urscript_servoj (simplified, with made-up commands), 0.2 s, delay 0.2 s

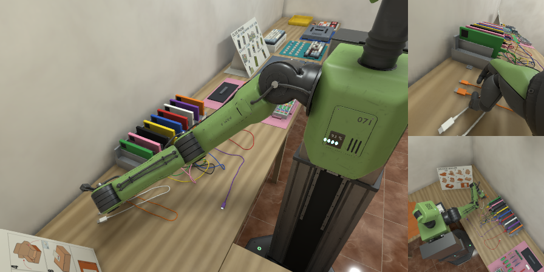R joints 17 40 60 -111 155, 332 -601 28, -1 -39 -92, -99 -14 7, 13, tips 17 27 107, 17 67 108, 6 43 74, -10 40 66. Torso joints 747. Base. Camera 647 9 789, -63 -46 -63, -58 82 -2
servoj([0.3034, 0.6945, 1.0389, -1.9334, 2.7024])
rq_move(221)
set_thumb([0.017, 0.027, 0.107])
set_index([0.017, 0.067, 0.108])
set_middle([0.006, 0.043, 0.074])
set_ring([-0.010, 0.040, 0.066])
set_torso([0.747])
set_base([0.000, 0.000, 0.0000])

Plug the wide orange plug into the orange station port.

servoj([0.3128, 0.7014, 0.9499, -1.7526, 2.6742])
rq_move(220)
set_index([0.017, 0.066, 0.107])
set_ring([-0.010, 0.041, 0.066])
set_base([0.000, 0.000, -0.0001])
